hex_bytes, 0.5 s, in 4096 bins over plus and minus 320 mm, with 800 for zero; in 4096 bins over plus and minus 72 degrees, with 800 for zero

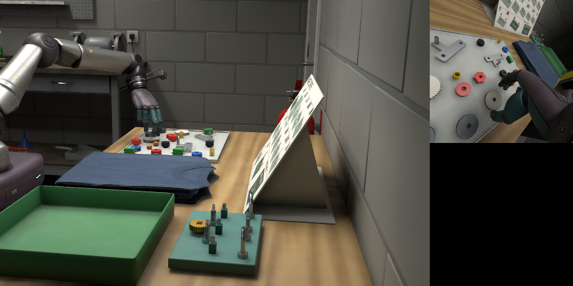R -203 365 1664, 0 100 0, 52 0 -85, 59, tips 15 10 124, 23 84 125, 6 84 125, -10 40 66, -21 39 60. Base. Camera 412, 0 24 97, 100 -2 0

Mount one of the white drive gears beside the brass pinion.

8017FC88C800800800637800800800800800800800800800800800800800800800800800800
